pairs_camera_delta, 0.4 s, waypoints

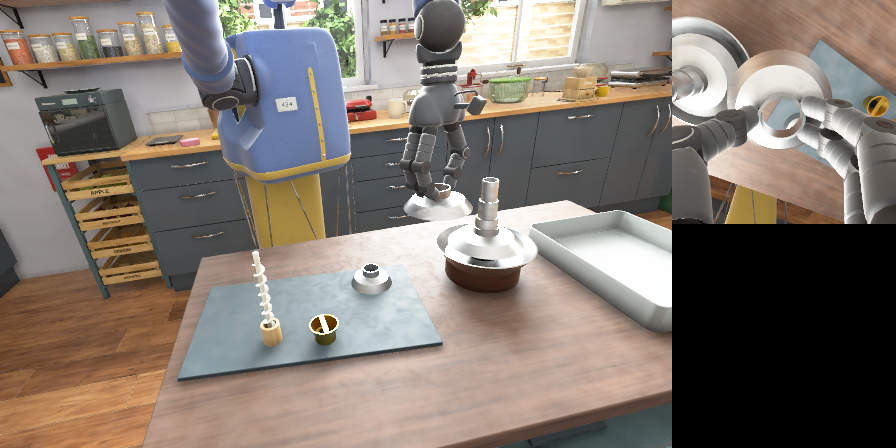R 188 -73 666, 9 93 36, -82 27 -50, 37, tips 0 -35 176, 15 25 177, -15 25 178. Base. Camera 1275, -8 -90 -42

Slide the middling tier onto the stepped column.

position x=+106 y=-74 z=+43 rotation rx=+0.2 ry=+0.4 rz=+0.5 grip=-15 thumb thumb_x=+0 thumb_y=+20 thumb_z=-6 index index_x=+0 index_y=-10 index_z=-3 middle middle_x=+0 middle_y=-18 middle_z=-6 | base forward=+0 left=+0 turn_left=+0.0
